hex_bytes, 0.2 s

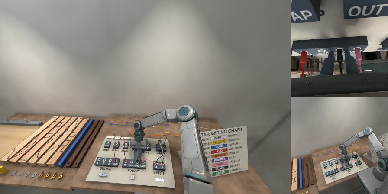R -55 712 339, -5 68 -73, 100 2 -6, 21. Base. Camera 769, 0 53 85, 100 0 0

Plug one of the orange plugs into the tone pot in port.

7FF7F97787FD7F6804CE8800800800
